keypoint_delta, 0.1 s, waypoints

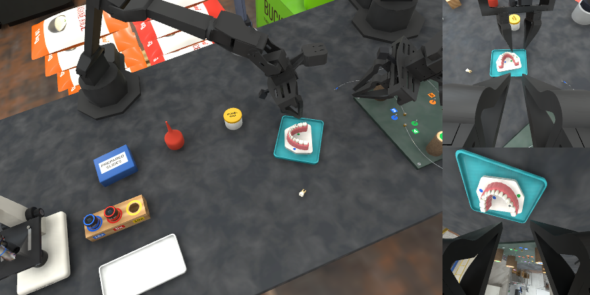R 113 582 484, 45 88 -13, -2 15 99, 38. L 226 492 442, -61 77 18, 34 5 94, 16. Camera 663, -11 83 55, 99 13 0

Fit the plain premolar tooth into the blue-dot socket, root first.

R491480502499501502497501502 L499500500501500499501500499
